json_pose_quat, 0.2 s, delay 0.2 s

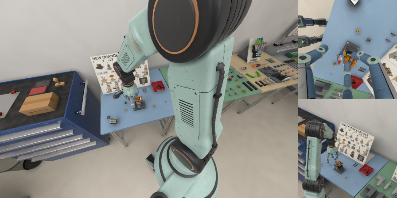R 382 13 147, 0 -1 -100, 90 -44 1, 48, tips 0 -60 147, 17 10 147, -14 9 147. Base. Camera 28 164 678, 45 -36 -82, -63 -77 0
{"arm": {"position": [0.382, 0.013, 0.147], "rotation": [0.004, 0.849, 0.529, -0.001], "gripper": 0.048, "thumb": [0.000, -0.060, 0.147], "index": [0.017, 0.010, 0.147], "middle": [-0.014, 0.009, 0.147]}, "base": [0.000, 0.000, 0.000]}

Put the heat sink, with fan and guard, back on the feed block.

{"arm": {"position": [0.382, 0.105, 0.134], "rotation": [0.000, 0.874, 0.486, 0.002], "gripper": 0.049}}
